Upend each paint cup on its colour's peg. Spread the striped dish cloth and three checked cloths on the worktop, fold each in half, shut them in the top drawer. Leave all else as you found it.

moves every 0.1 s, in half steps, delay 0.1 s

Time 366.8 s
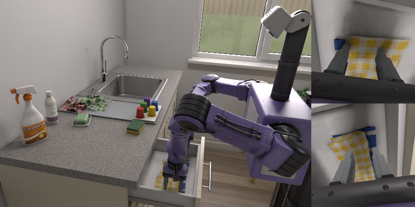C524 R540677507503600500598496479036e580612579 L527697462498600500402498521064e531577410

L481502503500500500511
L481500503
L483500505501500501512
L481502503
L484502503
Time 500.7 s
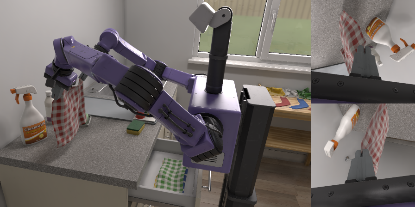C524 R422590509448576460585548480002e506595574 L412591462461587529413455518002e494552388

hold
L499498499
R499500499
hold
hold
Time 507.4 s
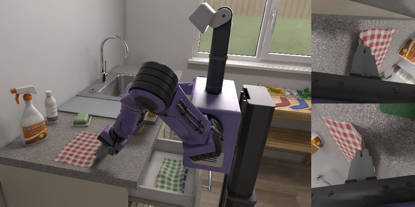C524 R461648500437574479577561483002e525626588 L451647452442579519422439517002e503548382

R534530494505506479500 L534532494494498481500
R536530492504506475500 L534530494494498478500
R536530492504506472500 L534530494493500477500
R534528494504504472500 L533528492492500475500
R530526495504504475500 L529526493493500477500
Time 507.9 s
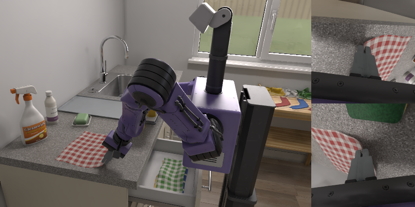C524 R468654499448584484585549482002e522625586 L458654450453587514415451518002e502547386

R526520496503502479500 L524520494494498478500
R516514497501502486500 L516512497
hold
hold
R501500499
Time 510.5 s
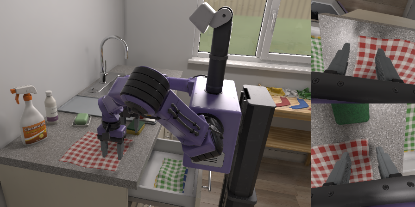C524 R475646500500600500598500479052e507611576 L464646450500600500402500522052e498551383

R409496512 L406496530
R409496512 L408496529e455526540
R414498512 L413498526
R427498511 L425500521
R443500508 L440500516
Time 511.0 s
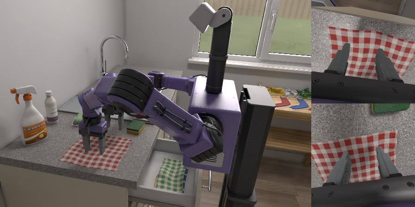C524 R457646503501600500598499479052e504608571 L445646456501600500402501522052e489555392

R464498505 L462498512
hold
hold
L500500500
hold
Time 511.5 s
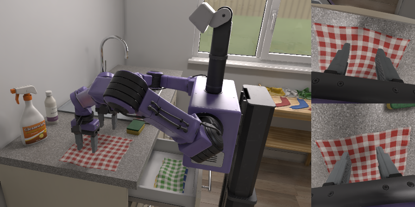C524 R451645504500600500598500479052e502606568 L439645458500600500402500522052e486558396

hold
hold
R500510500 L500510500
R500522500 L500520500
R499536499500502500500 L503536500500502500500
R497546500 L501544501
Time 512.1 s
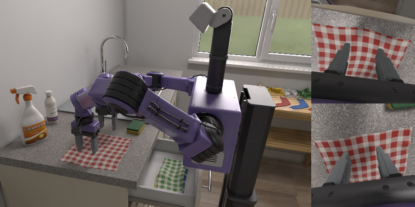C524 R451647504500600500598500479052e502607568 L439647458500600500402500522052e485558396

R497550500 L501550501
R499552499500502500500 L501550501
R499546499 L503546500500502500500
R499538499500502500500 L503538500
R500524500
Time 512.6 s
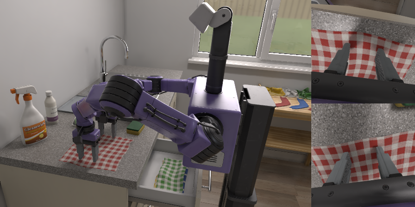C524 R450657504500600500597500477052e503613568 L439657458500600500403500523052e482561398

L500510500
hold
hold
L500500500
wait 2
R500500500
R500504500 L500502500
R500506500 L500504500
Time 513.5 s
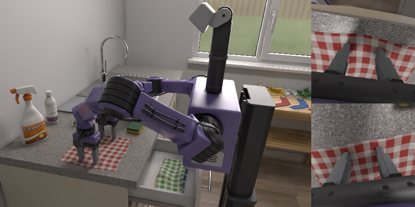C524 R450660504500600500597500477052e503615568 L439659458500600500403500523052e481562399

R500510500 L500506500
R500510500 L500508500
R500512500 L500508500
L500508500
L500508500
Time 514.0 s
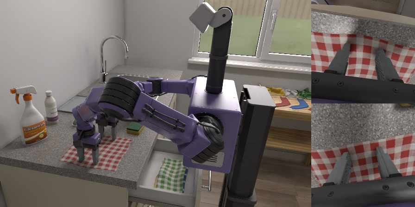C524 R450660504500600500597500477052e503615568 L439660458500600500403500523052e481563399

R500510500500500500495 L500508500500500500495
hold
hold
hold
R500508500500500500495 L499506501500500500495
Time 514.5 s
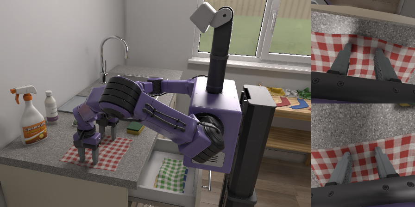C524 R450660503500600500597500477047e503615568 L439661458500600500403500523047e481563399

hold
R499508501500500500496 L497506500500500500496
R499510501
R499510501500500500495 L499508499500500500495
hold
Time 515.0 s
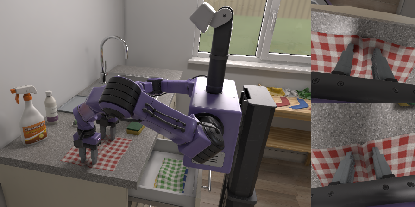C524 R450660503500600500597500477038e503615568 L439661458500600500403500523038e481563399

R497508500500500500495 L499506499500500500495
hold
R497510500500500500495 L497508500500500500495
hold
R499510501500500500496 L497508500500500500496
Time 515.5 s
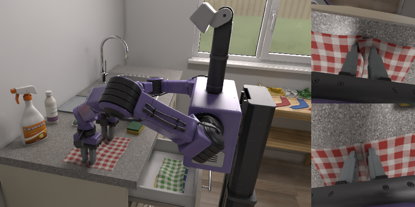C524 R450660503500600500597500477024e503615568 L440661458500600500403500523024e481563399

hold
R497510503499500499495 L497508500501500499495
hold
R497510500500500500495 L497506500500500500495
hold
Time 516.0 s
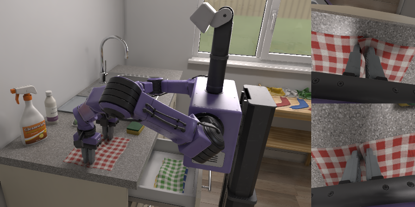C524 R450660503500600500597500477016e503615568 L440660458500600500403500523016e481563399

R499510501 L499508499
hold
hold
R499508501 L497506500
R499506501499500499494 L497504500501500499494
R499504501499502499494 L497504500501500499494
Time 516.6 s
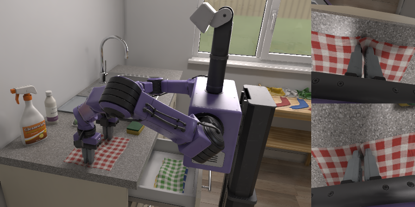C524 R450660503500600500597500477011e503615568 L439660458499600500403499523012e481563399

R499504501500502500495 L499504499
hold
R497504500500500500500
L500506500499500499490
hold
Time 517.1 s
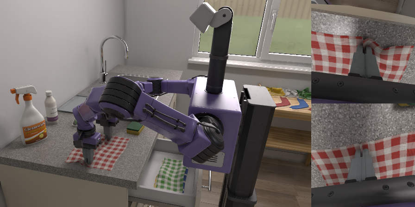C524 R450660503500600500597500477002e503615568 L439660458500600500403499523003e481563399

hold
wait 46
R499496501501500501500 L499496499501500501500
R499486501 L497486500501500504500
R497470500501500504500 L497472500502500506500
R497458500501500507500 L497458500501500507500
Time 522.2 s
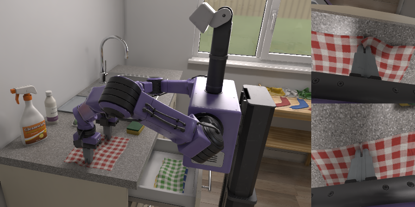C524 R450660504499600500597501477002e503615568 L439660458499600500403499523002e482562399

R499448501502498509500 L499448501502500509500
R499444501502498509500 L499444501502498509500
R499442501502500509500 L496444501502498509500
R496444501502500511500 L493444501502498511500
R486442502503500519500 L486442502503500519500e528476480
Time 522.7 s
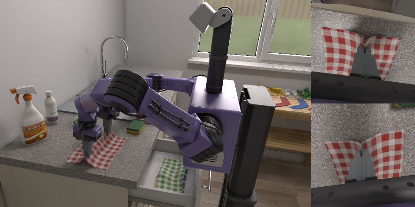C524 R450650504494600502597506477002e503609569 L439650458493600502403493522002e486557396

R476438503505498527500 L477440501505500527500e532474479
R462434502508498536500 L464434502508500536500
R452432503510498542500 L454432503509498540500
R443432505510498545500 L447432504510498545500
R439434506511500546500 L443434505510498547500
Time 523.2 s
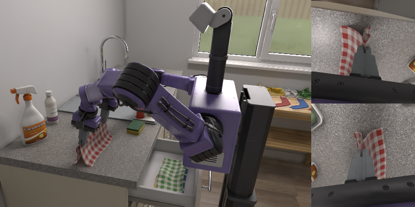C524 R444637504475597506594526479002e503603569 L433637458474597506406474521002e493551393

R437442508509500546500 L442442506510498547500
R440452508510498545500 L442452506509500543500e524478506
R439470509508498539500 L440468511508500539500e509488513
R436484512508500533500 L438484512508500533500e499494523
R433496514505500530500 L433496514507500532500e491498532
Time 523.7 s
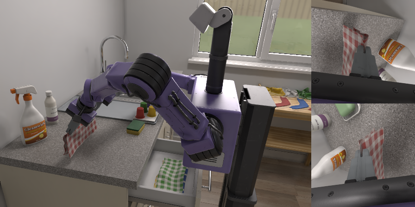C524 R432626506446583512582555483002e503599569 L421626460446583512419445518002e499546393

R428502516507500529500 L430500514507500529500e486500539
R428504516507500529500 L428500516507500529500e482504543
R430502514505500527500 L430502514505500527500e478508541
R434502513504500526500 L433502514504500526500
R440502513504500523500 L438502512504500523500
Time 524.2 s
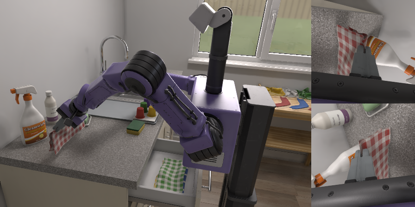C524 R417625509431570516569571485002e502603568 L407625463430570515432428514002e496546401

R448502511504500520500 L448502511504500520500
R460502509503500519500 L460502509505500517500
R476500506 L474500504503500513500
hold
hold
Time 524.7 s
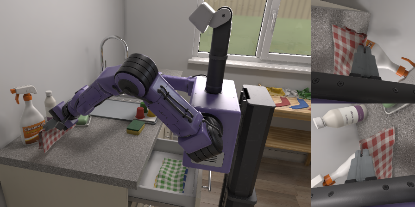C524 R407626511422560517558580487002e501606567 L397626465421559517442420512002e491549405

R500500500501500501500
hold
hold
hold
hold
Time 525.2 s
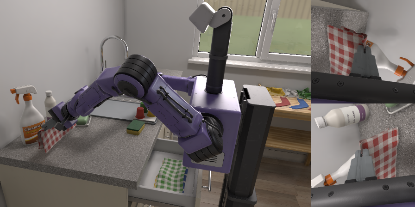C524 R406626511421558518557581488002e501606567 L396626465421558517443419512002e491550405

hold
B498500500
B491500500
B479500500
L506496500 B465500500
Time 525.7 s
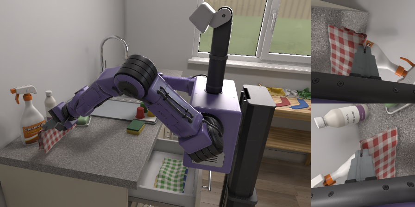C524 R407626511421559518557581488002e503606566 L397626465421558517443419512002e492550405

B453500500
B444500500
B438500501
B435500501
B436500501
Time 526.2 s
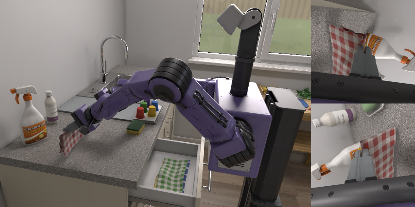C524 R432626506421558518557581488002e527606561 L422626460421558517443419512002e516550400

B441500500
B448500500
B457500500
B469500500
B484500500
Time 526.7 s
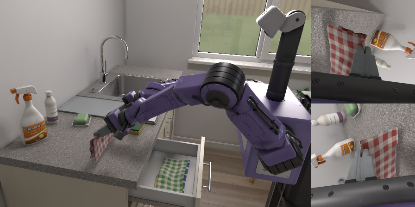C524 R461625500421558518557581488002e555606556 L451625454420558517443418512002e545550394

hold
hold
hold
hold
hold
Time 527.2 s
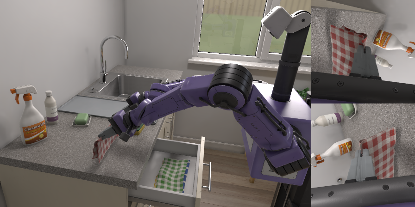C524 R464626499421559518557581488002e559606555 L454626453421558517443419512002e549550393

hold
hold
hold
hold
hold
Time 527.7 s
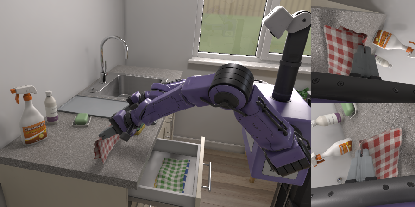C524 R464626499421558518557581488002e559606555 L454626453421558517443419512002e549550393

hold
hold
hold
hold
hold
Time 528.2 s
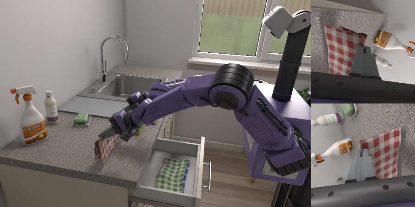C524 R465626499421558518557581488002e559606555 L455626453421558517443419512002e549550393

hold
hold
hold
hold
hold
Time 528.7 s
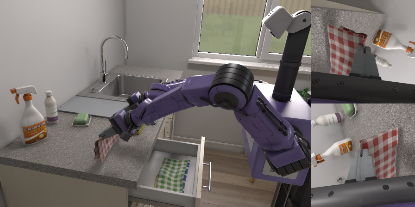C524 R465626499421558518557581488002e559606555 L455626453421558517443419512002e549550393

hold
hold
hold
hold
hold
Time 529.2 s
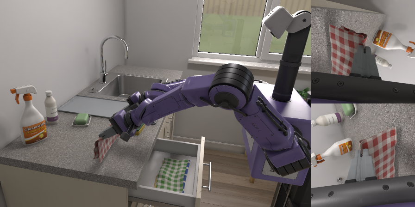C524 R465626499421558518557581488002e559606555 L455626453421558517443419512002e549550393

hold
hold
hold
hold
hold
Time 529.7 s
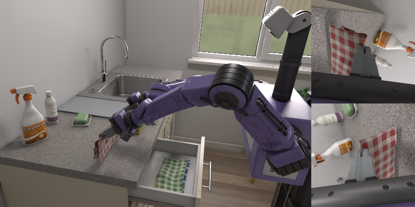C524 R465626499421558518557581488002e559606555 L455626453421558517443419512002e549550393

hold
hold
hold
hold
R500502500 L500502500
R501514501 L503514500
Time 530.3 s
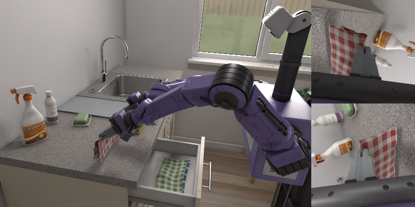C524 R465626499421558518557581488002e559606555 L455626453421558517443419512002e549550393

R501530501500500503500 L503528500500500503500
R503544500 L506542500
R504548499500500506500 L508548501501500504500
R510540499 L513542499
R516530497 L519530497
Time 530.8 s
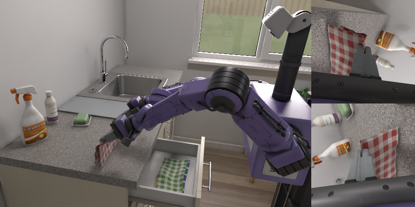C524 R465632499420557518556582488002e560610555 L455632453420557517444418512002e547553393

R523520496 L524520494500500503500
R529516493 L530514495
R532514493 L533512495
R534512494 L534512494
R534512494501500501500 L533512492
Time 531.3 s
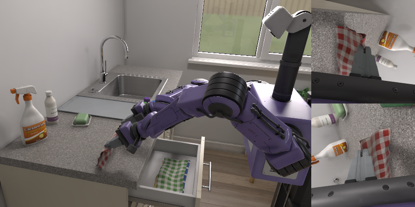C524 R469637498419556517555583488002e562612557 L460637452419556517445417512002e545554390

R534512494 L533514492
R533514492 L532514493501500501500
R532516493500500503500 L532516493
R532516493500500503500 L532516493501500504500
R532516493501500504500 L532518493
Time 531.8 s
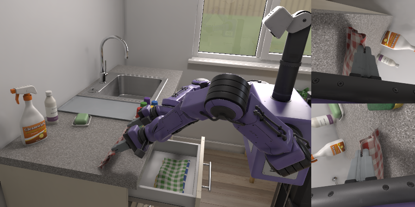C524 R476639497419555518554583488002e563612560 L467639451419555517446417511002e546555387

R532516493 L532518493500500506500
R530518495501500504500 L532516493501500504500
R530518495501500504500 L532516493501500504500
R532518493501500504500 L530518495501500504500
R532518493501500504500 L532518493501500507500
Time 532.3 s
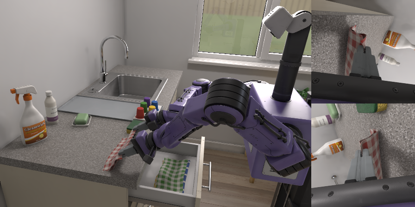C524 R483643496417553518552585489002e564614562 L473643449417553518448415511002e545556384

R533520492501500507500 L532518493501500507500
R532520493501500507500 L534520494501500507500
R532520493501500507500 L533520495501500507500
R532518493501500507500 L533520495501500507500
R532518493502500509500 L532520493502500509500
